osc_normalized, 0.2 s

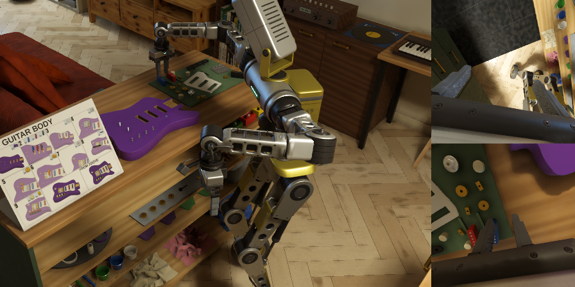R 361 -580 110, 0 1 -100, 88 47 0, 31. L 379 432 236, 0 0 -100, 0 -100 0, 110. Base. Camera 648 1440 1189, -22 -78 -59, -97 24 4

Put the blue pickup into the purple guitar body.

[-0.018, -0.247, -0.088, -0.006, -0.005, -0.137, 0.44, 0.000, 0.000, 0.000, 0.000, 0.000, 0.000, -1.00, 0.000, 0.000, 0.000]
